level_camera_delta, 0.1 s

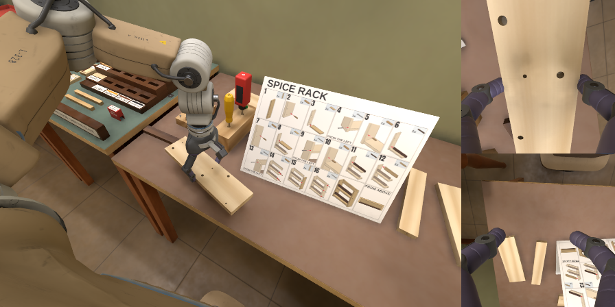R 380 253 53, 0 100 0, -86 0 52, 70, tips 0 -44 146, 0 43 147. L -71 500 393, 0 100 0, -72 0 -69, 72, tips 0 48 146, 0 -41 146. Base. Camera 586, 0 74 67, 100 0 0

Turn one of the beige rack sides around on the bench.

R500500500500500500501t500500499i500500500 L491507518501479500485t500453487i500561471 B500500500
